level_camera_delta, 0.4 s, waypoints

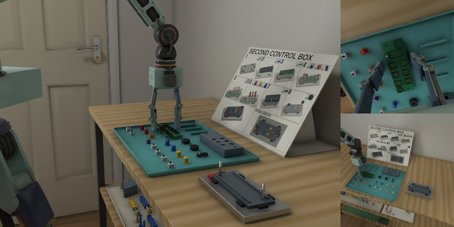R -14 306 1109, 0 100 0, 94 0 35, 65. Base. Camera 338, 0 24 97, 100 0 0

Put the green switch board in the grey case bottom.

R500499500500500500460 B500500500
